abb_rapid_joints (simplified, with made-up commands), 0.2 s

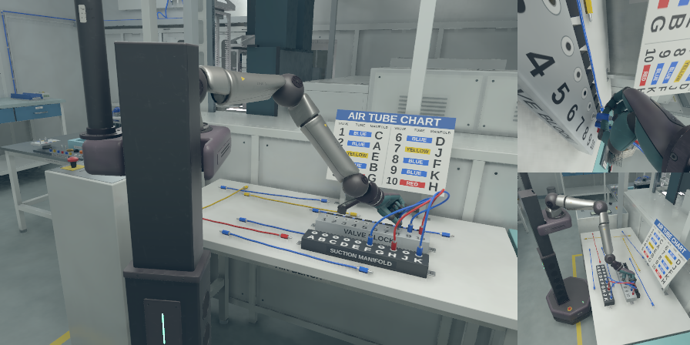R joints 45 93 -37 69 -7 -36 -14, 302 -642 59, -25 -70 -67, 94 -34 1, 0, tips 15 37 106, 18 58 109, 7 45 62, -10 43 56, -22 42 51. Torso joints 881. Base. Camera -822 -265 554, 95 8 -29, 9 -100 2
MoveAbsJ [45.5,93.4,-37.1,68.9,-6.7,-35.8,-14.1], v10, fine, tool0;
g_MoveTo 0.0;
Set_thumb [14.7,36.7,105.8];
Set_index [18.2,57.7,108.8];
Set_middle [6.6,45.0,62.3];
Set_ring [-10.4,42.8,55.7];
Set_little [-21.9,41.7,51.2];
Set_torso [880.6];
Set_base [0.0,0.0,0.0];

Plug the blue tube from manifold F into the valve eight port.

MoveAbsJ [45.2,93.6,-37.1,69.3,-6.6,-35.8,-14.3], v30, fine, tool0;
Set_thumb [21.1,59.0,90.4];
Set_index [24.3,32.4,90.3];
Set_middle [6.6,44.9,62.4];
Set_ring [-10.5,43.0,55.4];
Set_little [-21.2,40.8,52.1];
Set_base [-0.1,0.1,0.0];
